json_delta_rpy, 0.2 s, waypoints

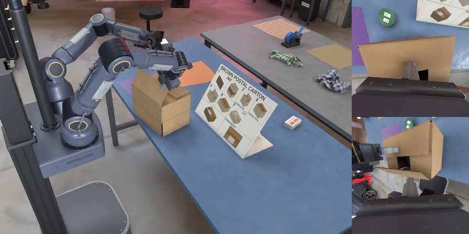R 470 -146 289, 0 59 -81, 12 -80 -59, 0. L 548 -1 210, 8 -22 -97, -5 -98 22, 0. Base. Camera -128 -1262 1083, 41 68 -61, 86 -51 1

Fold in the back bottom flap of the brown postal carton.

{"right": {"position": {"x": -5.1, "y": 10.3, "z": -9.1}, "rotation": {"roll": -0.6, "pitch": 0.3, "yaw": -0.2}}, "left": {"position": {"x": 0.3, "y": 0.7, "z": -1.9}, "rotation": {"roll": 0.2, "pitch": 0.1, "yaw": 0.0}, "grip": 0.04}, "base": {"forward": 0.1, "left": 0.0, "turn_left": 0.0}}
